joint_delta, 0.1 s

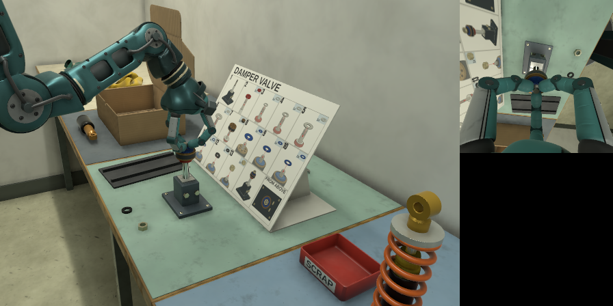R joints -17 5 107 -23 -79 -145, 452 67 143, 0 0 -100, -93 36 0, 10, tips 0 -14 135, 12 7 136, -11 6 136. Torso joints 813. Base. Camera 128 -654 501, 47 77 -42, 86 -51 3

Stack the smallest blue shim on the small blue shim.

R501499496500505501496t500501500i499499500m501500500 B500500500
